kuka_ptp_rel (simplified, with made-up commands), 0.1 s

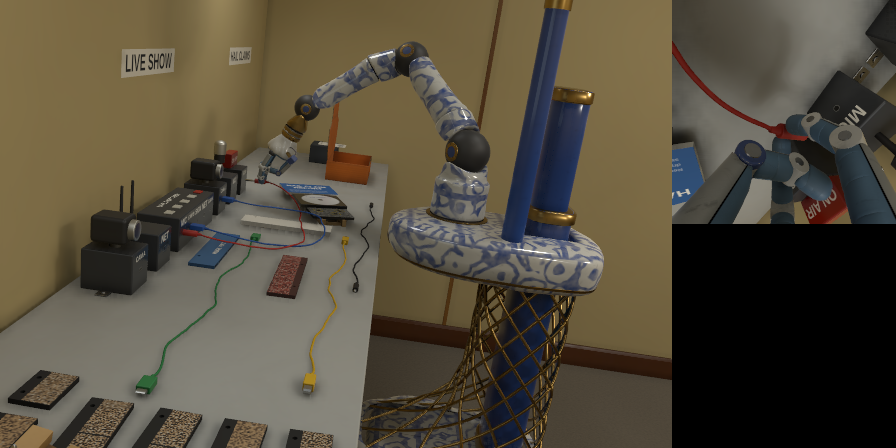R joints 56 48 42 94 -40 29 3, 613 -226 75, 42 0 -91, 91 0 42, 19, tips 0 28 102, 11 4 146, -12 4 146. Torso joints 528. Base. Camera 254 1697 508, 7 -96 -27, -99 -10 12

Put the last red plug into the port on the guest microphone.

PTP_REL {A1 -0.37, A2 0.01, A3 -0.32, A4 0.20, A5 -0.13, A6 -0.37, A7 0.37}
GRIP(4.3)
